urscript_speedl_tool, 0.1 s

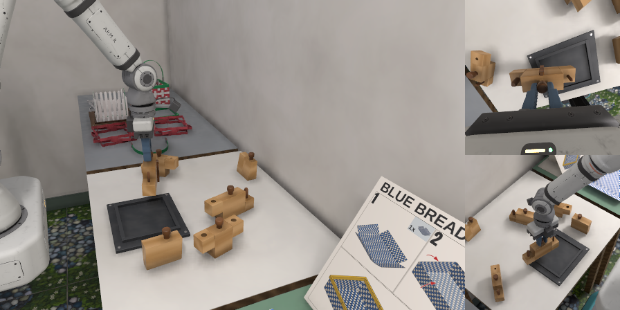R -233 409 911, 0 100 4, 14 4 -99, 19. Camera 579, 1 41 91, 100 -2 0

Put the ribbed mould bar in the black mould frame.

speedl(in_tool([-0.152, 0.183, 0.098, 0.00, -0.04, -0.71]), a=5)
rq_move(232)
